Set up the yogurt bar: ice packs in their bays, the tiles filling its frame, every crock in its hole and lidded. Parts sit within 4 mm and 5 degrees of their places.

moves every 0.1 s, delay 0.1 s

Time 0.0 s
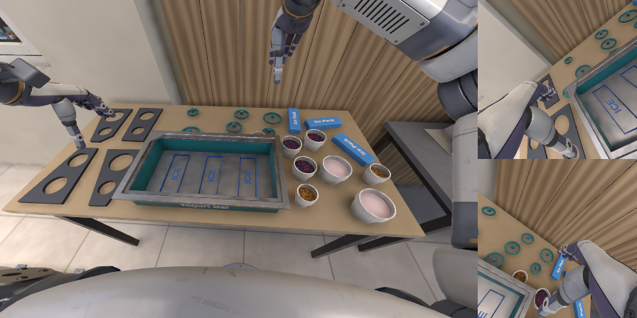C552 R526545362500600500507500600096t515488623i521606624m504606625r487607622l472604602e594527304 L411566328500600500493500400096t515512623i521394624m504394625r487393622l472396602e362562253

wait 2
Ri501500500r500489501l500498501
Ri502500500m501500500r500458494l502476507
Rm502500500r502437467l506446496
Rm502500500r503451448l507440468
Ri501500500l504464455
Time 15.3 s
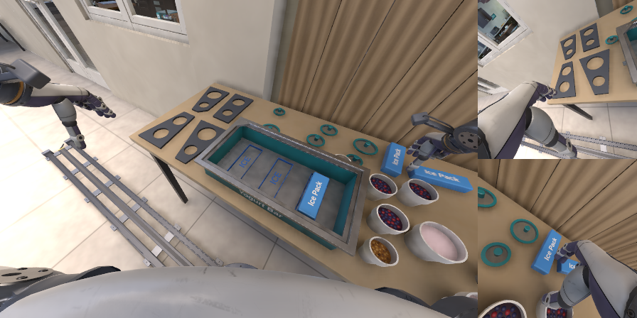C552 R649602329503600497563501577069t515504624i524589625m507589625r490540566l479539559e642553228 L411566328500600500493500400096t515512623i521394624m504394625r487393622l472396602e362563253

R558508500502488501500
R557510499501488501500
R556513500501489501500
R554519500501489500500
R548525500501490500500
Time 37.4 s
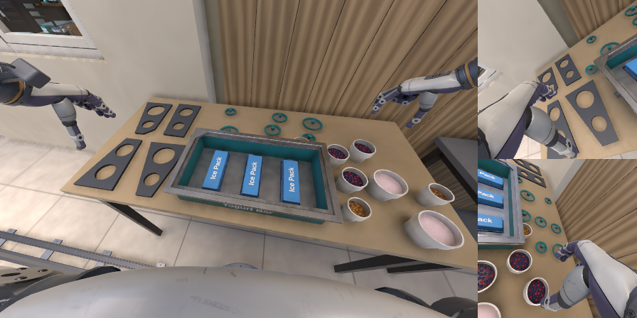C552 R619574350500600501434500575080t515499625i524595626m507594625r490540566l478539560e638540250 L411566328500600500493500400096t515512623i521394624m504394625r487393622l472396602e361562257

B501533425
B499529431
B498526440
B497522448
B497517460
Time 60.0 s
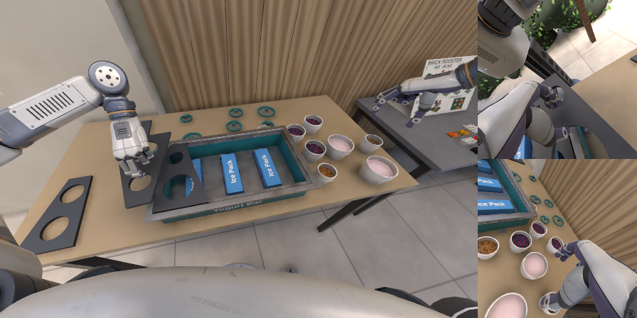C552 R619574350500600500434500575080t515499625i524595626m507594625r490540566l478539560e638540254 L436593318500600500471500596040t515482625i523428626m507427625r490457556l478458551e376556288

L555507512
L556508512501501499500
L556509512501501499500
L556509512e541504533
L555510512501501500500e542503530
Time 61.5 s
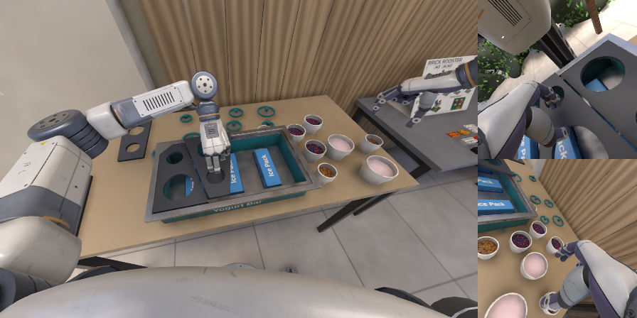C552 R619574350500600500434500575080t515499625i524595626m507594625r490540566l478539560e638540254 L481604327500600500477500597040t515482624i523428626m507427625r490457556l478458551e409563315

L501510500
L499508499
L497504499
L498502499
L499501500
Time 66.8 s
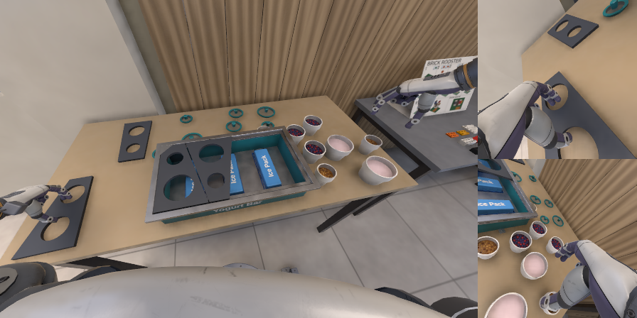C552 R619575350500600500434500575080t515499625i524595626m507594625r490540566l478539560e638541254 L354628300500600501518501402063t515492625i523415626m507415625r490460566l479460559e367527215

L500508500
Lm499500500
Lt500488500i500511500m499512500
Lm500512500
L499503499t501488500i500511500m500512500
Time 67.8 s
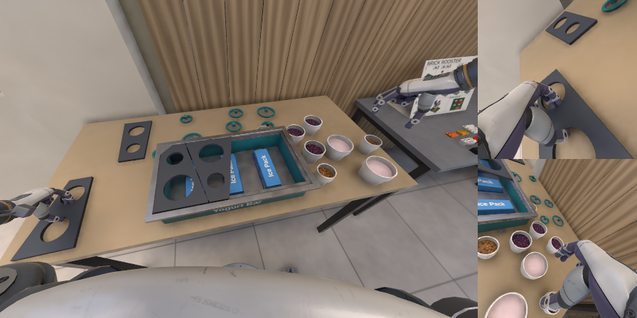C552 R619575350500600500434500575080t515499625i524595626m507594625r490540566l478539560e638541254 L354631300500600500518500402043t514485625i523426625m506427625r490460566l479460559e366528216

Lt504458486i498520494m499520492r500500497l501500497
Lt504457485i498521494m499521492r500500497
Lr500500497l501499498
Lr500500497l500500498
Lr500499497l500500498
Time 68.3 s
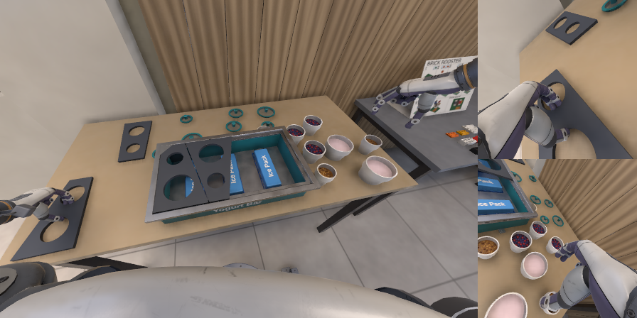C552 R619575350500600500434500575080t515499625i524595626m507594625r490540566l478539560e638541254 L354631300500600500518500402040t514483624i523429625m506429625r490460561l479460555e366528216

L499495500t504459486r500499497l500500498
L499482501t504461487i499520495m499520493l500499498
L504465505t504462488i499519495m499519493r500499498l500499498
L514452509t503464489i498518495
L524449515t503466490i498517495m499518493r500499499l500499499
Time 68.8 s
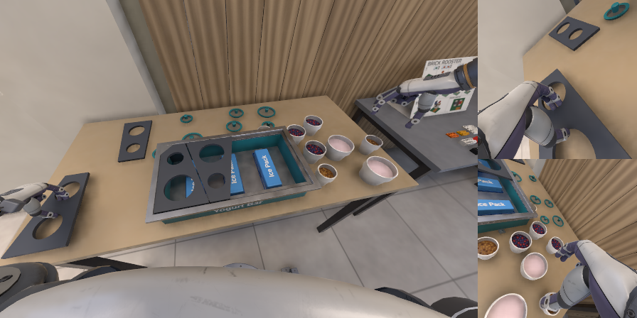C552 R619575350500600500434500575080t515499625i524595626m507594625r490540566l478539560e639540254 L357619302500600501518501402040t514483624i524428625m507429625r490459557l478459552e370522213

L533457522t503468491i498516496m499517494r500499499
L540467527m499516494
L544476529t503469492i499515496r499499499
L548482529
L550486529
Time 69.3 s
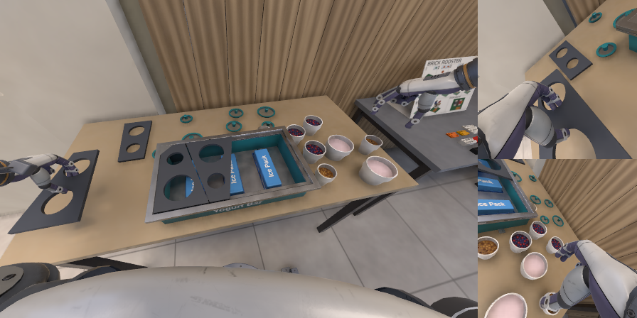C552 R619575350500600500434500575080t515499625i524595626m507594625r490540566l478539560e639540254 L377603315500600501518501402040t514484624i524429625m507429625r490457556l478458551e369521216

L551490527
L553493527t503466491i498516496m499517494
L553496525t504465490i498517496e484541542
L554498523t504464489m499518493
L555499521
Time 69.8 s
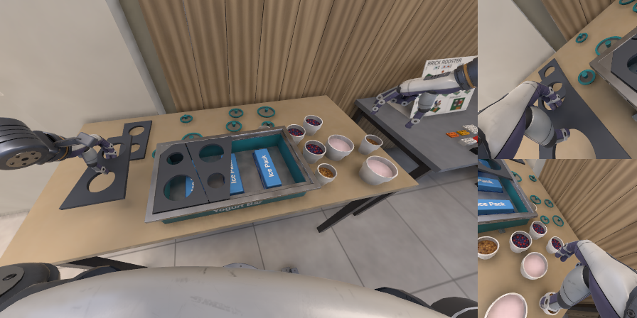C552 R619574350500600500434500575080t515499625i524595626m507594625r490540566l478539560e639540254 L404599328500600501518501402040t514484624i524429625m507429625r489457556l478458551e361538235

L556499519t504465490
L556500517
L557500515
L558501513499501500500t504466491i498516496m498517494
L559500512
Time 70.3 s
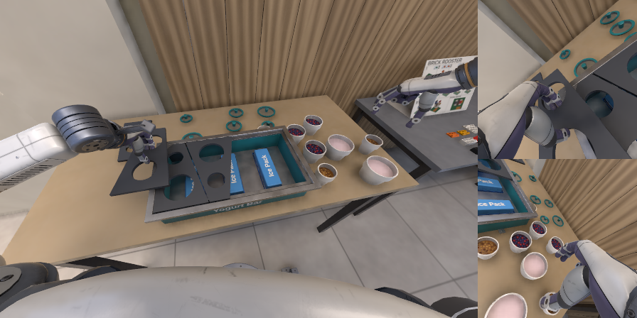C552 R619574350500600500434500575080t515499625i524595626m507594625r490540566l478539560e639540254 L433599336500600501518501402040t515484624i524429626m507429625r489457556l478458551e367568268

L558500510e541534562
L559500507e545526558
L558500505e548518553
L560501504e547506550
L560500502500501500500e546488547
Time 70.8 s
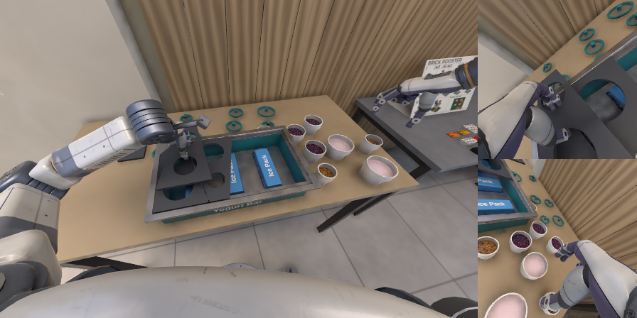C552 R619574350500600500434500575080t515499625i524595626m507594625r490540566l478539560e639540254 L463600340500600500517500401040t515484624i523429626m506429625r489457556l478458551e390580297

L559500500e544477543
L558500498e545473539
L558501497t502466490e548470535
L558501495e551468531
L557502494e551465526
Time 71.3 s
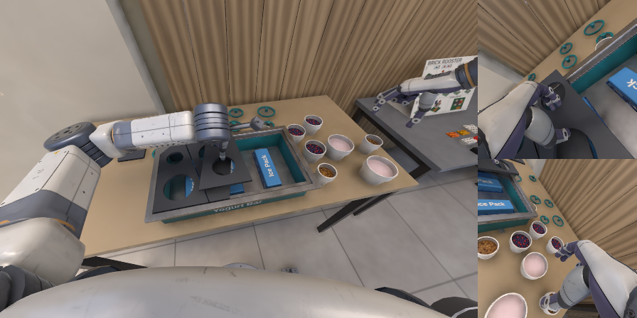C552 R619574350500600500434500575080t515499625i524595626m507594625r490540566l478539560e639540254 L493601339500600501517501401040t515484624i523429626m506429625r489457556l478458551e415566317

L549503493e547470518
L537504494t503465490e537477511
L522505496e522484506
L509503498e511493502
L502499500
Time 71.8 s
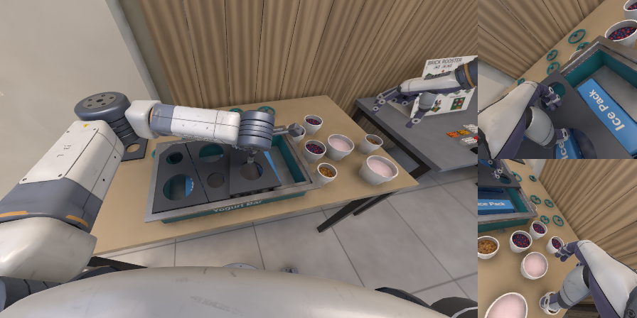C552 R619574350500600500434500575080t515499625i524595626m507594625r490540566l478539560e638540254 L509603337499600501517501401040t515484624i523429626m506429625r489457556l478458551e431555323

hold
hold
hold
L500502500e501498500
L500505499500501500500e501496500
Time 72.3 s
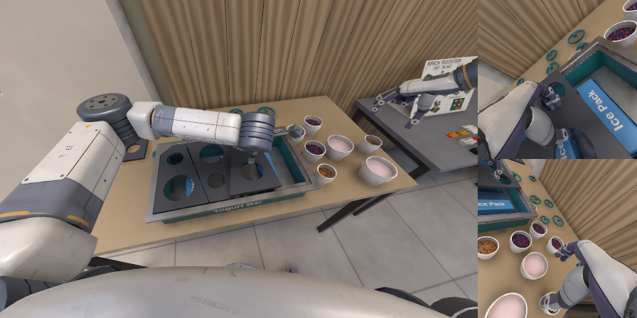C552 R619575350500600500434500575080t515499625i524595626m507594625r490540566l478539560e638541254 L509604337500600501516501401040t515484624i523429626m506429625r489457556l478458551e431556322

L500508499e501495500
L500509499e500494501
L498508499e498497500
L498504500
L498501500
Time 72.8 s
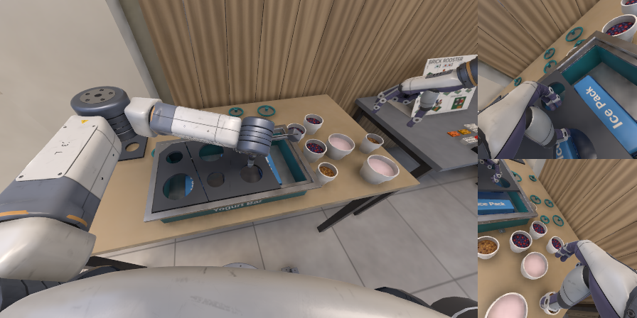C552 R619574350500600501434500575080t515499625i524595626m507594625r490540566l478539560e638540254 L509607336500600501516501401040t515484624i523429626m506429625r489457556l478458551e430554322

Lt502465490
hold
L500500500
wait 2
Lt500482497i499508498m500509497
Lt501500500i500501500m500501500
Lt500502500i500498500m500498500
Lt500504500i500496500m500496500
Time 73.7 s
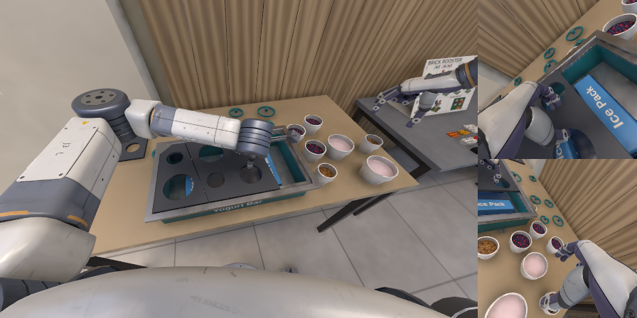C552 R619574350500600500434500575080t515499625i524595626m507594625r490540566l478539560e638540254 L509608336500600501516501401044t515487625i523427626m506428626r489457556l478458551e430554323

Lt500507500i500489500m500489500r500501502l500501501
Li500490500m500489500r501503503l500500503
Lt500501500i500494500m500493500r500502506l500501504
L500498500m500498500r500501504
L500491500t500497500r500500503l501502505
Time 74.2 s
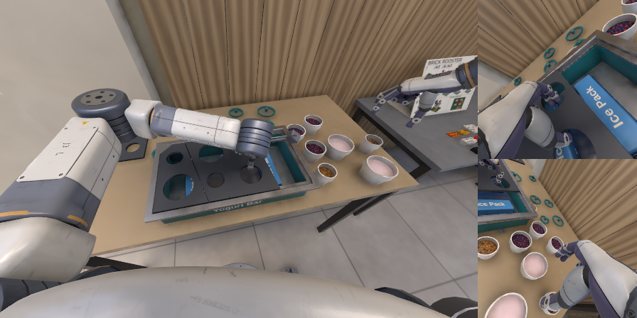C552 R619574350500600500434500575080t515499625i524595626m507594625r490540566l478539560e638540254 L509608336500600501516501401060t515492625i523417626m507417626r490460561l478459555e430554323

L499483501t500505500i500494500m500494500r500500502l501502503
L492482503r500500502l501501503
L483487506r500500502
L468492512500499500500r500500502
L456495516r500500502l500500501e456494487
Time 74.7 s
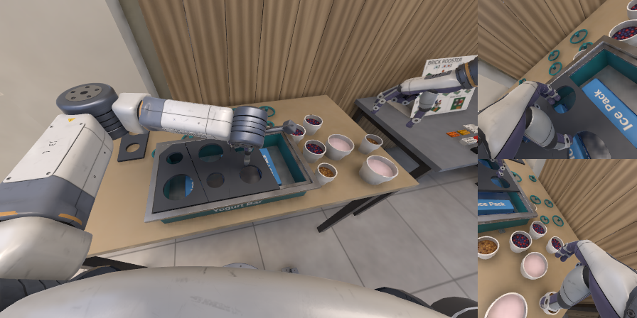C552 R619574350500600500434500575080t515499625i524595626m507594625r490540566l478539560e638540254 L504601338500600501516501401070t515496625i523411626m507411626r490460564l479461559e426551322

L448496519500499500500e450494481
L447498519500499500500e450497478
Re500501500 L447500519500498500500e452500475
L447499520e454499472
L446501519e458501470
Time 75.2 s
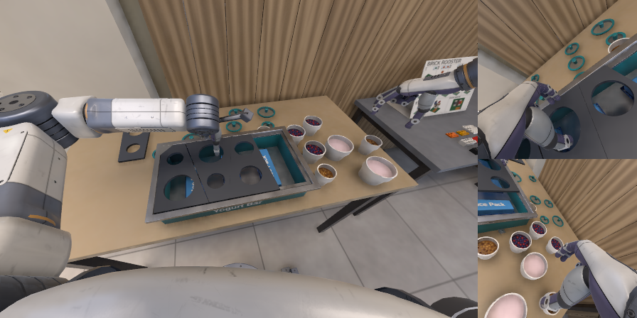C552 R619575350500600500434500575080t515499625i524595626m507594625r490540566l478539560e638541254 L475600349500600501518501402071t515496625i523411626m507411626r490460566l478461560e397550309

L447500519500499500500e461501469
L447500519e466501469
L447501520500498500500e469501469
L447502520e473501470
L447501519e477502472
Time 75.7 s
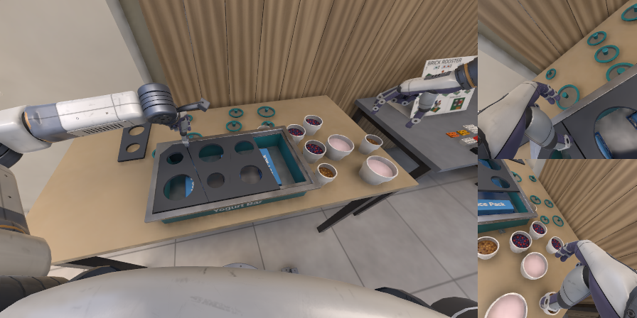C552 R619574350500600500434500575080t515499625i524595626m507594625r490540566l478539560e639540254 L451600358500600500520500402071t515496625i523411626m507411626r490460566l478461560e382550297

L447501519500499501500e480502473
L447502519e484500476
L447503519500498500500
L447503520
L448506519
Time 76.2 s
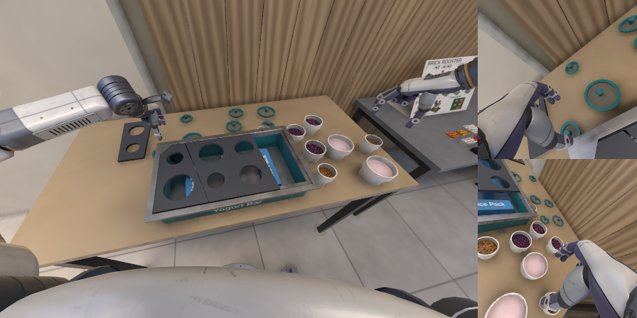C552 R619575350500600500434500575080t515499625i524595626m507594625r490540566l478539560e638540254 L421601369500600500522500403071t515496625i523411626m507411626r490460566l478461560e371551282

L447507519500499500500
L448509519500498500500
L448511519
L449517518501499501500e498501498
L451521518501499501500
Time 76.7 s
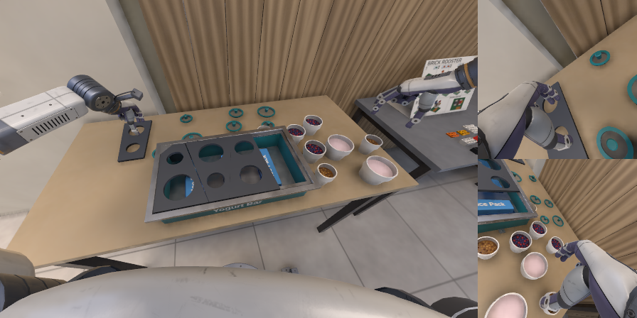C552 R619574350500600500434500575080t515499625i524595626m507594625r490540566l478539560e638540254 L394607379500600500524500403071t515496625i523411626m507411626r490460566l478461560e369553278

L458528516
L465534513500499500500
L478533508
L490527504
L498515501
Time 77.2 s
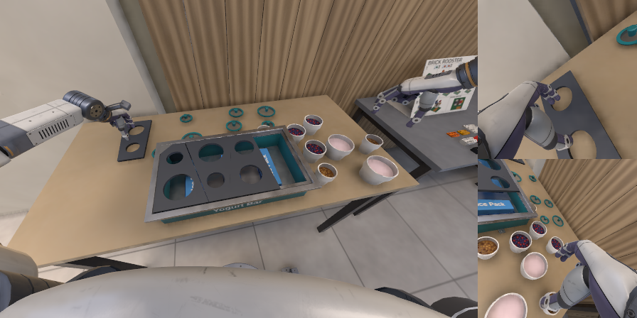C552 R619574350500600500434500575080t515499625i524595626m507594625r490540566l478539560e639540254 L379622385500600500525500403071t515496625i523411626m507411626r490460566l478461560e371556281

L500506500
hold
hold
L501508500
L502516500500499500500
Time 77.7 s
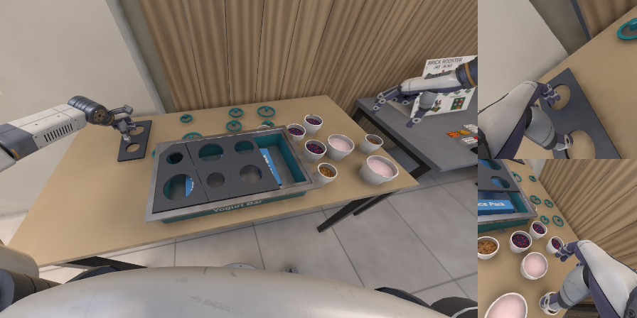C552 R619574350500600500434500575080t515499625i524595626m507594625r490540566l478539560e638540254 L379624385500600500525500403071t515496625i523411626m507411626r490460566l478461560e371557281

L502519500
L501515500
L499508500
L499503500
hold
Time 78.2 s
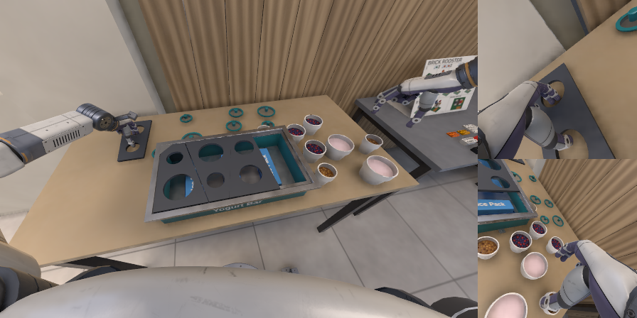C552 R619574350500600500434500575080t515499625i524595626m507594625r490540566l478539560e638540254 L379630385500600500526501403070t515496625i523411626m507411625r490460566l478461560e372559283

Lt500495500i500504500m500506500
Lt500489500i500510500m500512500
Lt500489500i500511500
Lt500489500i500511500m500511500
Lt500490500i500505500m500499500
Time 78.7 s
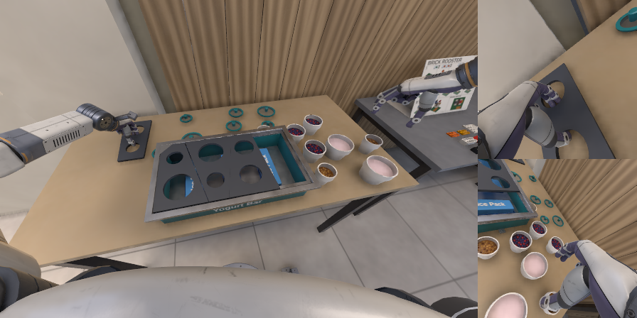C552 R619574350500600500434500575080t515499625i524595626m507594625r490540566l478539560e638540254 L379630385500600500526500403053t515489625i523421626m507422626r490460566l478461560e372559283

Lt501495499i500503499m500503499
Lt502478496i499510498m499511497r500499498l501500498
Lt503463491i499519496m499519494r500500497
Lt504458488i498521495m499521493r500500497l501500497
Lt504457487i498523495m499523493r500500497
Lr500500497l501500497
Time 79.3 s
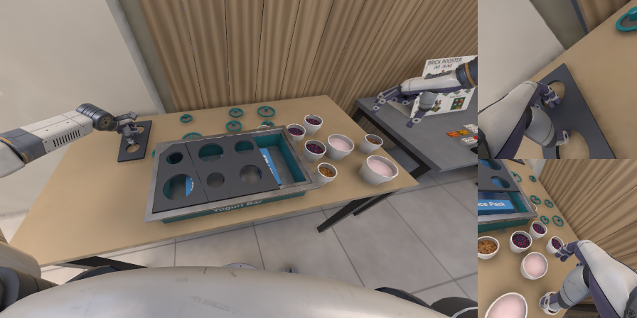C552 R619574350500600500434500575080t515499625i524595626m507594625r490540566l478539560e638540254 L379630385500600500526500403049t515486624i523423625m506423625r490460562l479461557e372559283

Lr500500497
Lt504457486r500500497l500500498
L500500499r500499497l500500498
L500489499t503458487i499521495m499521493l500499498
L501474500t503460488i499520496r500499498l500499498
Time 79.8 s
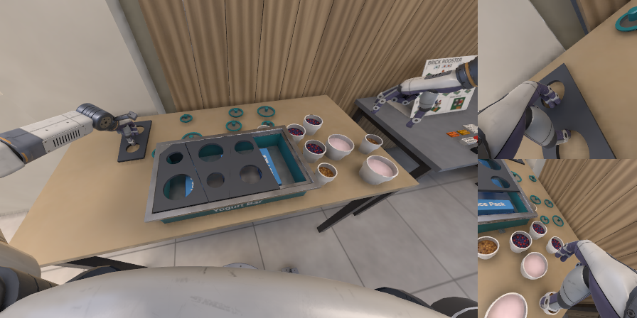C552 R619574350500600500434500575080t515499625i524595626m507594625r490540566l478539560e639540254 L379629384499600499526499403048t515486624i523423625m506423625r490459558l479461553e372559282

L506456500t503461489m499520494e496485495
L514448496t503463490i499519496r500499499l500499499e495483493
L524448493t503464490i500518496m500519494e496484495
L533456491t502466491r499499499l500499499e497488496
L543466490i499517497m499518495r499499499l500499499
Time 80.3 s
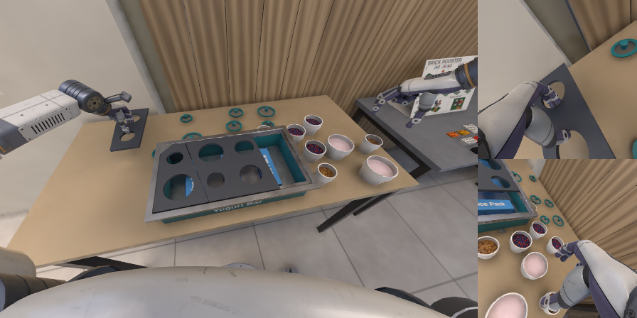C552 R619574350500600500434500575080t515499625i524595626m507594625r490540566l478539560e639540254 L388606382500600500526500403049t514487624i524423625m507423625r490458556l478459551e370552279

L548475488t503467492r499498499
L553483486i499516497r500499500
L554490486
L555495486e508495513
L555498486
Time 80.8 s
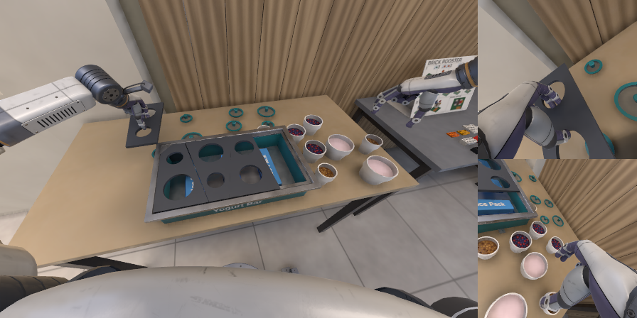C552 R619574350500600500434500575080t515499625i524595626m507594625r490540566l478539560e639540254 L415599375499600500526500403049t515487624i524423625m506423626r490457556l478458551e372550283

L554499486
L555501485
L555500485t503466491i499517496m500518494
L555500485e521498526
L555499486e525496528
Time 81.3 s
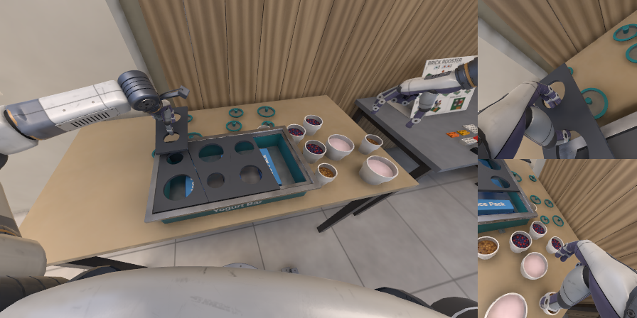C552 R619574350500600500434500575080t515499625i524595626m507594625r490540566l478539560e639540254 L440599368499600500526500403049t515487624i524423625m507423626r490457556l478458551e378550292

L555500486t503464491i498517497m498519494e528498529
L555500486e531497529
L555500485
L554499485
L555499485
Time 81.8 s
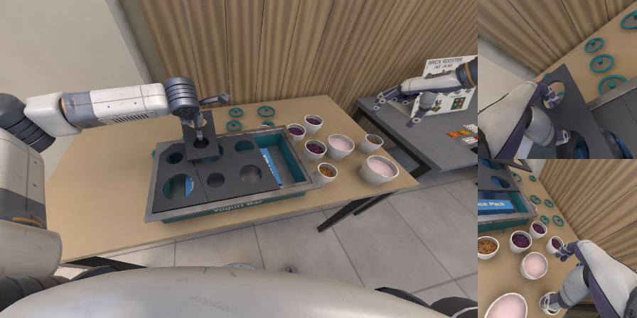C552 R619574350500600500434500575080t515499625i524595626m507594625r490540566l478539560e638540254 L470599360499600500526500403049t515487624i523423625m506423625r490457556l478458551e397548309

L555500486e543498525
L554501486
L554500486
L555499486
L554499485e551499514
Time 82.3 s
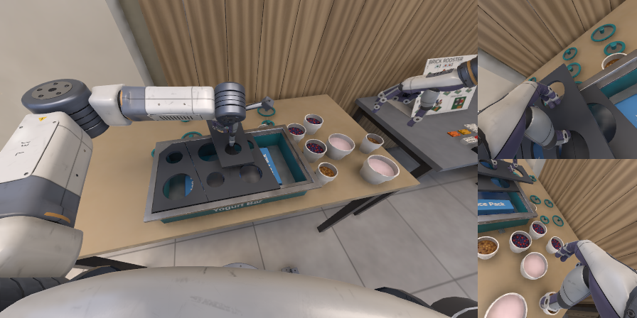C552 R619573350500600500434500575080t515499625i524595626m507594625r490540566l478539560e638540254 L498599353499600500526500403049t515487624i523423625m506423625r490457556l478458551e422548321

L555500485e554500511
L554500485e554499507
L554502485
L554502486
L551502487
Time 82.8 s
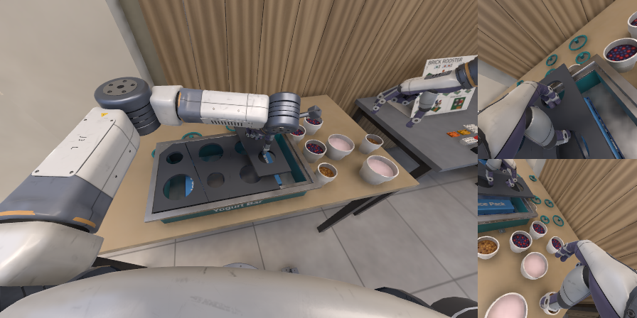C552 R619574350500600500434500575080t515499625i524595626m507594625r490540566l478539560e638540254 L526600345499600500526500404049t515487624i523423625m506423625r490457556l478458551e450550324

L541504489
L528505492e528501496
L513503496
hold
L499500500
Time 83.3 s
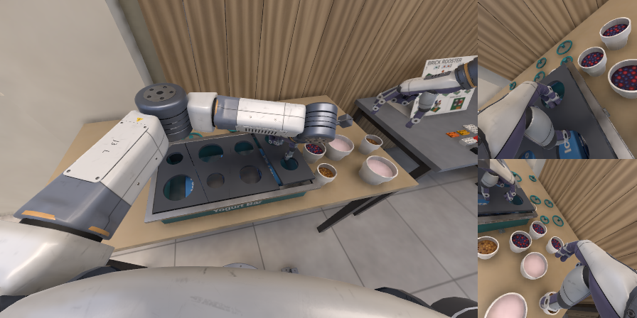C552 R619575350500600500434500575080t515499625i524595626m507594625r490540566l478539560e638540254 L539603342499600500526500403049t515487624i523423625m506423625r490457556l478458551e463551322

hold
hold
L499500499
L499501498
L499503499
L499505499
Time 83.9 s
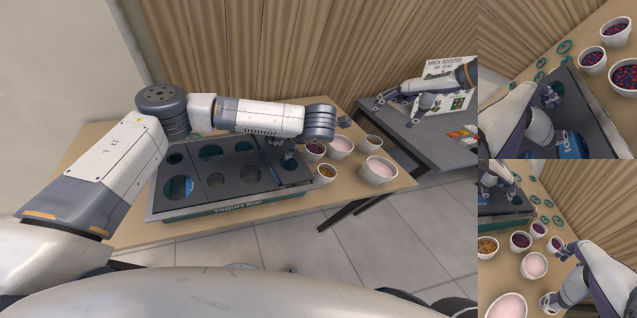C552 R619575350500600500434500575080t515499625i524595626m507594625r490540566l478539560e638540254 L539603341500600500526500403049t515487624i523423625m506423625r490457556l478458551e462552322

L500508500t502464490i500518496
L500509500
L499507500
L498505499
hold
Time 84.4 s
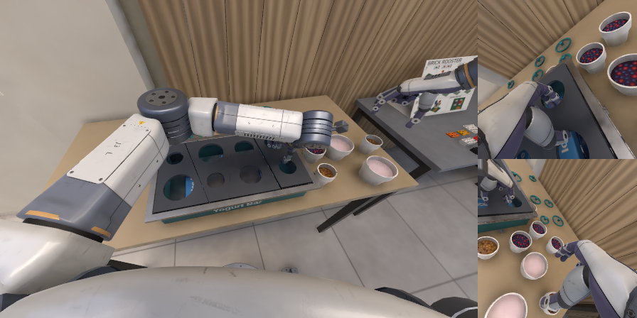C552 R619574350500600500434500575080t515499625i524595626m507594625r490540566l478539560e639540254 L538607341500600500526500403049t514487624i523424625m506423625r490457556l478458551e462554322

L500502500
hold
hold
hold
Lt502471494i499513498m500515496
Lt500490499i500504499m500505499
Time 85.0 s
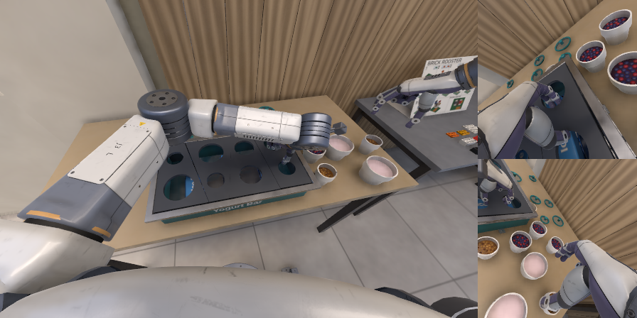C552 R619575350500600500434500575080t515499625i524595626m507594625r490540566l478539560e639540254 L538608341500600500526500403050t514488624i523423625m507423625r490457556l478458551e462555322

Lt500501500i500499500m500499500
L500500500t500503500i500497500m499497500
Lt500504500i500495500m499495500
Lt501508500i500489500m500489500r500502504l500502504
Lt501505500i500492500m500493500r500501504l500501503
R501501501 L500498500t501501500i500497500r500502507l501502506
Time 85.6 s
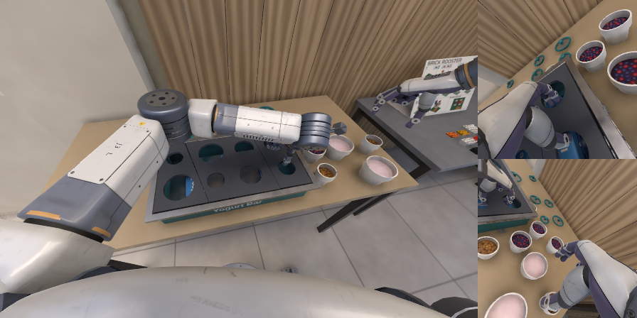C552 R619575350500600500434500575080t515499625i524595626m507594625r490540566l478539560e638540254 L538608341500600500526500403068t515496624i523413625m506413626r490459559l478460553e462555322

R506510505500501500500 L500491500l501500503
R513520510500503500500 L500483502t500505500i500494500m500494500r500501505l500500503
R520531515500505500500 L498480509500502500500t500506500i500493500m500493500r500500502l500500502
R525539519500506500500 L496481519500504500500r500500502
R526542520500506500500 L494480533500506500500e486486502
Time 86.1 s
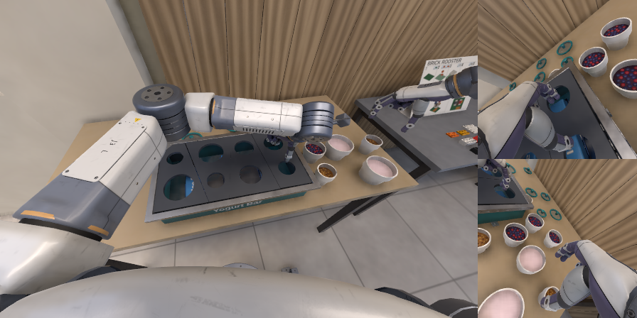C552 R626586356500600500439500579080t515499625i524595626m507594625r490540566l478539560e638543258 L537601345500600500523500403079t515500624i523406625m506407626r490460565l478460558e460551323

R527542520500506500500 L492477544500508500500l501500501e486485502
R527541520500506500500 L490476551500509500500e484484501
R526540519500506500500 L489477552500510499500
R521532516500505499500 L489478552500510499500
R515522512 L490478550501509499500
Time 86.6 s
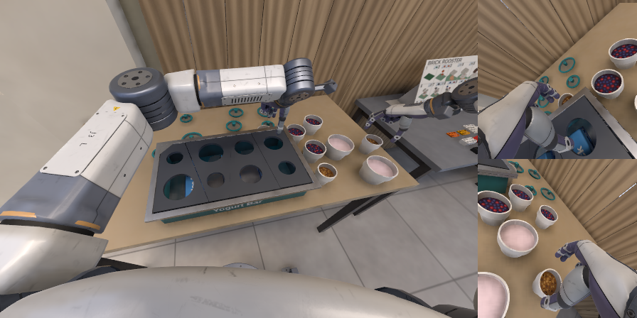C552 R639606365500600499447500585080t515499625i524595626m507594625r490540566l478539560e633549269 L533589369500600499508499400080t515501624i523406625m506406626r490460566l479460559e454544323

R507511506501501500500 L492482540501507500500
L494487529501505500500
L498493514
hold
hold
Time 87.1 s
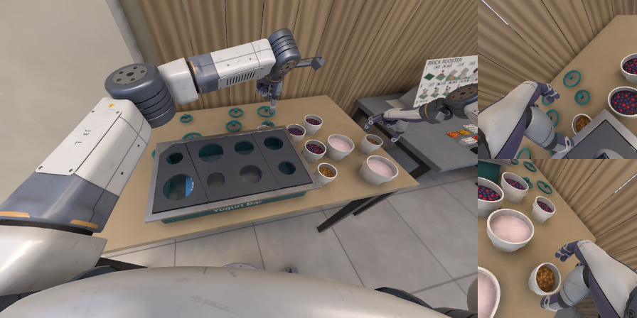C552 R641609367500600500448500585080t515499625i524595626m507594625r490540566l478539560e632551271 L530583382500600500500500400080t515501624i523406625m506406626r490460566l479460559e454543323

hold
L500501500500500500500
R500502500
R501510500e500500501
R501518501500501499500t500505500i500495500m500494500
R501520501t500511500i500489500m500488500
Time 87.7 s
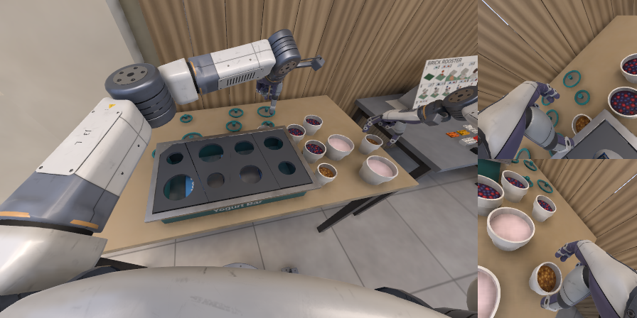C552 R642613367500600500448500586077t515501625i523593626m507592625r490540566l478539560e632552271 L531584382500600500500500400080t515501624i523406625m506406626r490460566l479460559e454543323

R500517500t500511500i500489500
R500510500t500503500i500499500m500499500
Rt501510500i500497500m500497499r500500498l501500498
Rt501519499i499493500m499492499r500500497
Rt501522498i499489500m499489498r500500497l501500497
